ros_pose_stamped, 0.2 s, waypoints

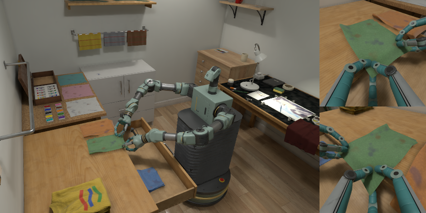R 744 -83 809, 64 56 -53, 36 -83 -43, 15, tips 0 -9 147, 12 7 147, -21 12 147. L 742 42 811, 64 -55 -53, -37 -83 42, 13, tips 0 2 148, 10 -6 148, -25 -14 146. Base. Camera 1134 1198 1822, -42 -76 -50, -89 46 4
right_pose: {position: {x: 0.7436, y: -0.0829, z: 0.8089}, orientation: {x: -0.871, y: -0.081, z: -0.394, w: 0.282}}
right_gripper: {position: 0.0152}
right_thumb: {thumb_x: 0.0000, thumb_y: -0.0089, thumb_z: 0.1471}
right_index: {index_x: 0.0117, index_y: 0.0068, index_z: 0.1473}
right_middle: {middle_x: -0.0211, middle_y: 0.0124, middle_z: 0.1466}
left_pose: {position: {x: 0.7420, y: 0.0424, z: 0.8113}, orientation: {x: 0.871, y: -0.083, z: 0.395, w: 0.280}}
left_gripper: {position: 0.0127}
left_thumb: {thumb_x: 0.0000, thumb_y: 0.0024, thumb_z: 0.1478}
left_index: {index_x: 0.0099, index_y: -0.0059, index_z: 0.1478}
left_middle: {middle_x: -0.0253, middle_y: -0.0143, middle_z: 0.1461}
base: {forward: 0.0000, left: 0.0000, turn_left: 0.000}

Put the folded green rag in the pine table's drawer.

right_pose: {position: {x: 0.7402, y: -0.0861, z: 0.8116}, orientation: {x: -0.871, y: -0.081, z: -0.393, w: 0.282}}
right_gripper: {position: 0.0000}
right_thumb: {thumb_x: 0.0000, thumb_y: -0.0004, thumb_z: 0.1470}
right_index: {index_x: 0.0026, index_y: 0.0014, index_z: 0.1464}
right_middle: {middle_x: -0.0216, middle_y: 0.0121, middle_z: 0.1471}
left_pose: {position: {x: 0.7413, y: 0.0429, z: 0.8112}, orientation: {x: 0.871, y: -0.083, z: 0.395, w: 0.280}}
left_gripper: {position: 0.0000}
left_thumb: {thumb_x: 0.0000, thumb_y: 0.0003, thumb_z: 0.1463}
left_index: {index_x: 0.0009, index_y: -0.0007, index_z: 0.1465}
left_middle: {middle_x: -0.0254, middle_y: -0.0144, middle_z: 0.1461}
base: {forward: 0.0000, left: 0.0001, turn_left: 0.000}
